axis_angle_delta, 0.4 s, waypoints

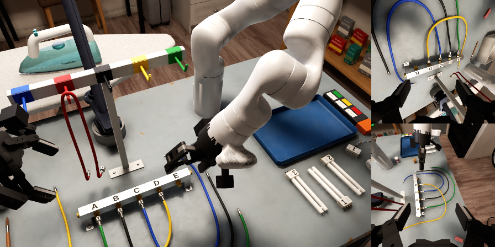R 338 -177 344, 20 63 -75, 95 -31 -1, 85. L 348 78 182, -30 -43 -85, -10 -88 47, 85. Camera 713 -136 779, -59 34 -73, 51 86 -1

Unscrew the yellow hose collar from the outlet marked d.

right position: 0.0 0.0 0.0; gripper: 8.5
left position: -0.7 0.4 -6.3; rotation: -0.99 0.14 -0.01 15.1; gripper: 4.5
